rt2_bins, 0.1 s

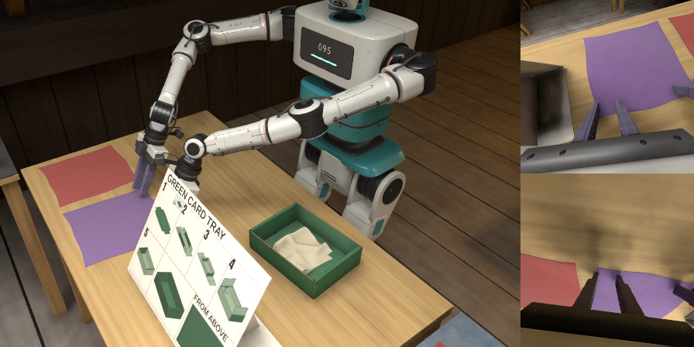R 644 -264 17, 41 -3 -91, 8 100 0, 40. L 664 -74 18, 47 -9 -88, -20 -98 0, 36. Base. Camera 1053 871 920, -50 -64 -59, -79 62 0

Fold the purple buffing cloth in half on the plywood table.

0 128 130 128 128 128 128 182 128 127 128 127 129 128 194 128 128 128
